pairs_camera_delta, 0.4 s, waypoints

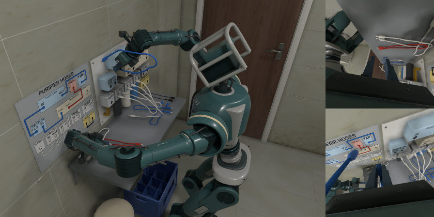R -203 -180 1085, -61 42 67, 46 -50 73, 13. L -252 173 1136, 49 26 83, -74 -38 55, 28. Base. Camera 1763, 1 -83 -56

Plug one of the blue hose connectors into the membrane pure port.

R: position x=+0 y=-40 z=-27 rotation rx=+1.7 ry=-4.2 rz=+0.5 grip=-13 | L: position x=+0 y=+0 z=+0
